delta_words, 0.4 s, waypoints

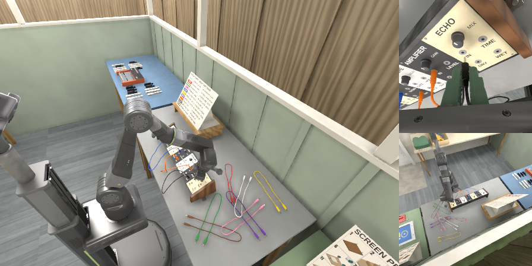R 5 885 670, -23 93 28, -17 25 -96, 10. Base. Camera 1012, 2 65 76, 100 -2 0

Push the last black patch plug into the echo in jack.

R down 1 away 1 close 9 B500500500
